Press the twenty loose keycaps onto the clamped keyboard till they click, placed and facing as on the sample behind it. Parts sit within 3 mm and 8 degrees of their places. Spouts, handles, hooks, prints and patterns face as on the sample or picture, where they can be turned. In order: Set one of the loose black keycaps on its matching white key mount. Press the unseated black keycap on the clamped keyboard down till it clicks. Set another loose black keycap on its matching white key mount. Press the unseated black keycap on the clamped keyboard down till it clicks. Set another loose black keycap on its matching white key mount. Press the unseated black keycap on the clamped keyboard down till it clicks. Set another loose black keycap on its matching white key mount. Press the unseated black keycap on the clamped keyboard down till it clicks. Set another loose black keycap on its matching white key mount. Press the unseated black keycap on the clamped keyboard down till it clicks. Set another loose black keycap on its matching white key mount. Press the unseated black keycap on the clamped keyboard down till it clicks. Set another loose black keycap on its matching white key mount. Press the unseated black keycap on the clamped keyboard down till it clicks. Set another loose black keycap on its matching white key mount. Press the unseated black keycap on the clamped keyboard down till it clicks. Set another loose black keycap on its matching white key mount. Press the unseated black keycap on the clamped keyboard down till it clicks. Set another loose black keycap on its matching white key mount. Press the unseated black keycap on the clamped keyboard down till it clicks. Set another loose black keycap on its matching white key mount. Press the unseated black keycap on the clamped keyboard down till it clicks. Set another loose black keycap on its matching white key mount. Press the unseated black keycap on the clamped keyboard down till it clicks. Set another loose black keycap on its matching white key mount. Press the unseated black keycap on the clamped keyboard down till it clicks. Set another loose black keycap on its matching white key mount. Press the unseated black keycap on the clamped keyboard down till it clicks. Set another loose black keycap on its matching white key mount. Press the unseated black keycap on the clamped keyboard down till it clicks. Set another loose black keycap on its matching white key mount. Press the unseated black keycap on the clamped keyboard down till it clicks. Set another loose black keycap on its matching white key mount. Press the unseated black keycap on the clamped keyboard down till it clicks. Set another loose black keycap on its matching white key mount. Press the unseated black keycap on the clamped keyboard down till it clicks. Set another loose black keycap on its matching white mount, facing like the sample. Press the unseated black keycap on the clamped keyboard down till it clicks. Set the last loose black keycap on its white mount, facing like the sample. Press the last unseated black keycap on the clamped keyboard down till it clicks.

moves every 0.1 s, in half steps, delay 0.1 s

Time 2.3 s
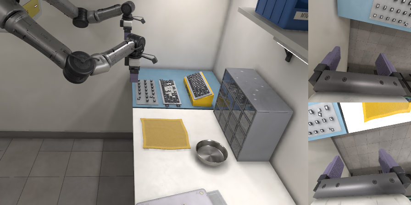C534 R490646529500600500509500400094e440607465 L471635643500600500509500400094e395614655

hold
B500500497
B500500490
B500501481
B500501471
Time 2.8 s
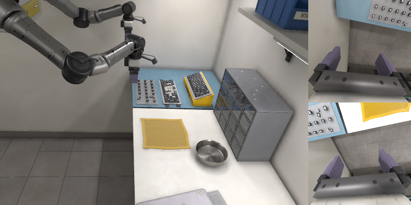C534 R490646523500600500505500400094e438607462 L476635638500600500505500400094e398614654

B500501462
B500502453
B500502445
B500502438
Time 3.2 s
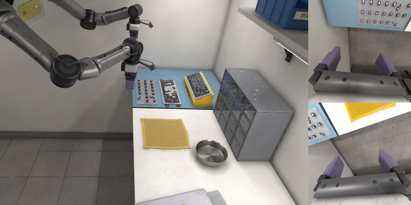C534 R486646503500600500490500401094e427607452 L489635619500600500490500401094e414614646

B499502433
B499502428
B500503424
B499503422
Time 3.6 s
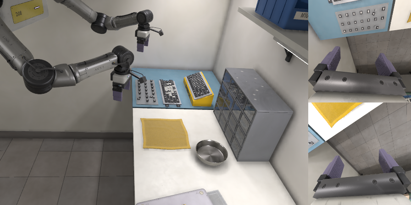C534 R477647478500600500471500404094e406607438 L502635591500600500471500404094e436614631

B498503420
B499503419
B499503420
B499502423
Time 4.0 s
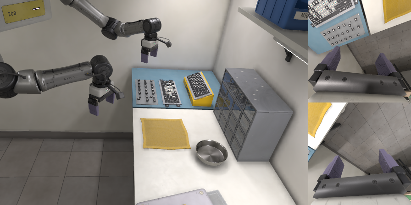C534 R456646447500600500446500416094e380607428 L510634549500600500446500416094e455614608

B498502426
B498502430
B499502435
B499501442
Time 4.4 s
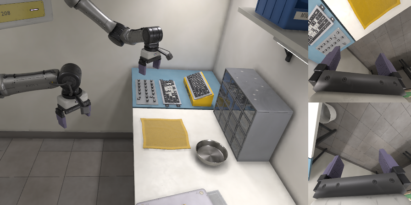C534 R434646428500600500430500429094e355607425 L509635516500600500430500429094e467614585

B499501450
B499501458
B499500466
B499500475
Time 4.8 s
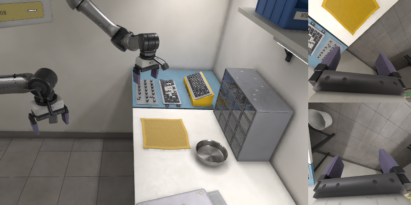C534 R419646419500600500422500438094e339607426 L504635498500600500422500438094e472614570

B500501485
hold
hold
hold
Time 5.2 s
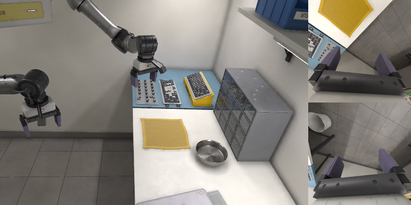C534 R418646418500600500421500439094e337607427 L504635495500600500421500439094e473614566

hold
hold
hold
hold
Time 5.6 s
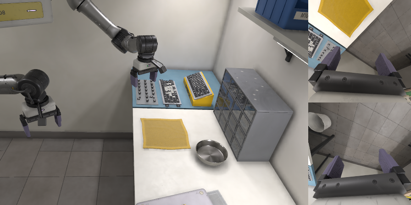C534 R418646418500600500421500439094e337607427 L503635495500600500421500439094e473614567

R500504500
R500506500e500506500 Le502504499
R500510500e500512500
R500512500e500514500 L500498500
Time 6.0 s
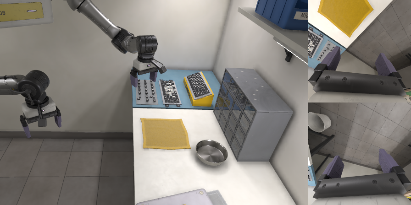C534 R418648418500600500421500439094e337608427 L503635495500600500421500439094e473615566

R500514500e500514500 Le505510496
R500518500e500518500 Le505512496
R500520500e500520500 Le507512499
R500522500e500524500 Le511510501
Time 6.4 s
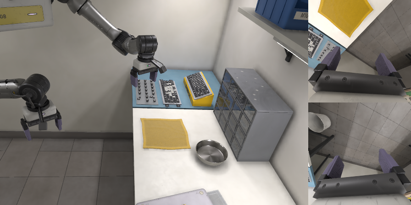C534 R418652418500600500421500439094e337612427 L503635495500600500421500439094e474617566

R500526500e500526500 Le517506504
R500528500e500528500 L500498500e521504506
R500530500e500530500 Le521502506
R500532500e500534500 Le522502505
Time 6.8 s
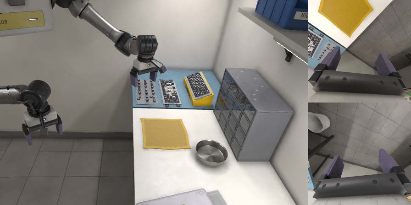C534 R418658418500600500421500439094e337618427 L503634495500600500421500439094e478618567

R500536500e500536500 Le524502507
R500536500e500538500 Le522502505
R500538500e500538500 Le522502505
R501540502e500540500 Le521502503
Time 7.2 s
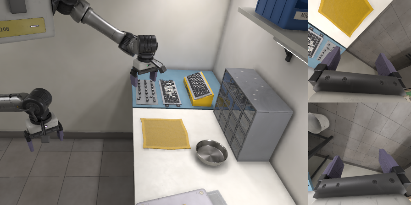C534 R418667418500600500421500439094e337626427 L503634495500600500421500439094e483619568

R501542502e500540500 Le521502503
R500542500e500540500 Le519502505
R500544500e500542500 Le518500503
R500546500e500542500 Le518500503
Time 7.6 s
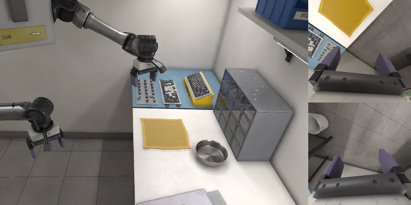C534 R418677418500600500421500439094e337635427 L503634495500600500421500439094e487619569

R500546500e501544502 Le517502502
R499546498e500544503 Le515502503
R500544500e498542501 Le514500501
R500542500e500540500 Le513502500
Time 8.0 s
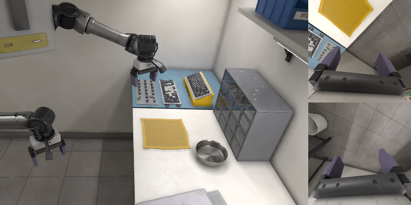C534 R418686418500600500421500439094e337645427 L503634495500600500421500439094e491619570

R500542500e500540500 Le511502501
R500538500e500540500 Le510502500
R500538500e500540500 Le510504500
R500540500e500540500 Le507504499
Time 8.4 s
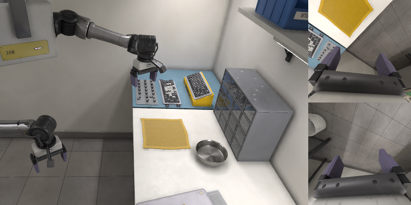C534 R418695418500600500421500439094e337654427 L504634495500600500421500439094e493620570

R500538500e500538500 Le507504499
R500538500e500538500 Le507502499
R500540500e500540500 Le506502501
R500542500e500540500 Le506504501
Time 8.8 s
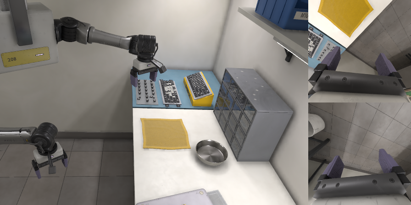C534 R418704418500600500421500439094e337662427 L503634495500600500421500439094e494621570

R500540500e500540500 Le504504499
R500536500e500540500 Le504504499
R500536500e500540500 Le502504499
R500534500e500538497 Le502506499
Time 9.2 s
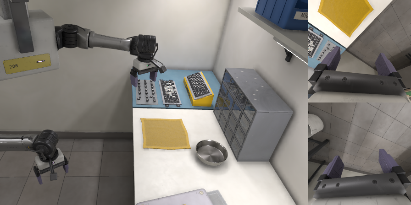C534 R418712418500600500421500439094e337671427 L503634495500600500421500439094e495622569

R500532500e500538497 Le500508497
R500528500e500534497 Le500508497
R500526500e500528500 L500500500e499504498
R500524500e500524500 Le500502500
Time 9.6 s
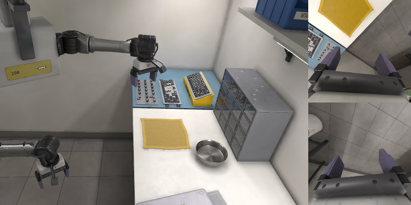C534 R418718418500600500421500439094e337678427 L504634495500600500421500439094e495623569

R500524500e500522500 L500502500e500502500
R500520500e500520500 Le500502500
R500516500e500516500
R500514500e500512500
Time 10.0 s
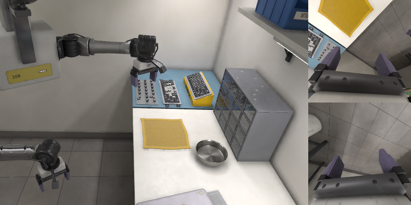C534 R418722418500600500421500439094e337683427 L504634495500600500421500439094e495623569

R500512500e500510500
R500508500e500508500
R500504500 Le500496503
hold
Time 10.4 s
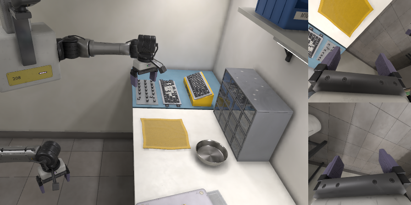C534 R418724418500600500421500439094e337684427 L503634495500600500421500439094e495624568

hold
hold
hold
E505498
E524488
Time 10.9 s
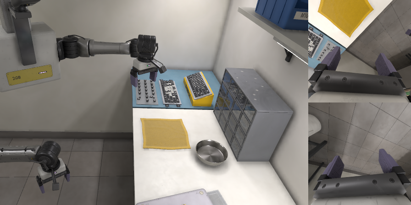C534 R418724418500600500421500439094e337684427 L503634495500600500421500439094e495623569

E554473
E588456
E616442
E633433
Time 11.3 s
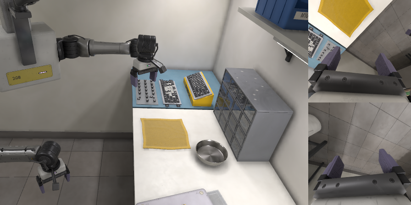C534 R418724418500600500421500439094e337684427 L503634495500600500421500439094e495623569

E636432
E625437
E601450
E566467
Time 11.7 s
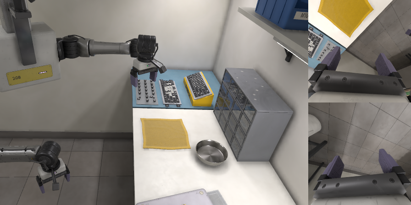C534 R418724418500600500421500439094e337684427 L504635495500600500421500439094e495623569

hold
hold
hold
hold
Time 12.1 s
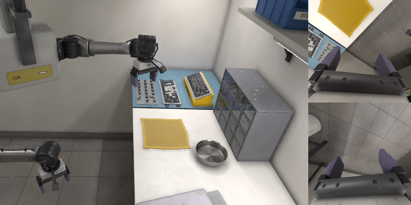C534 R418724418500600500421500439094e337684427 L504635495500600500421500439094e495623569

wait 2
L504512522500490500460e499492531
L508522549500480500460e496488566
L512534577500476500460e493496592
L515542595500476500460e488508599
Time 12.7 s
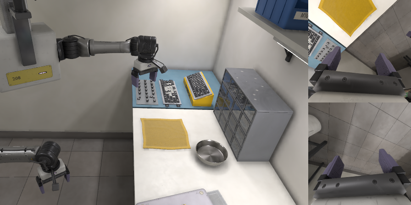C534 R418724418500600500421500439094e337684426 L505638502500600500427500432083e494622580

L515546601500476500460
L515544601500476500460
L516544599500476500463
L516544599499476502500
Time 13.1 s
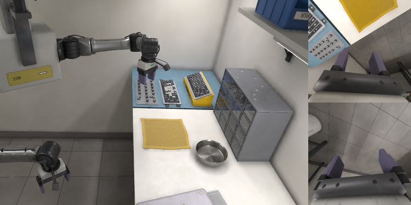C534 R418724418500600500421500439094e337684426 L508648524501600500441500419047e489626603

L515546601501476502500
L513546600502478501500
L514544598500478500500
L516544599500476500500
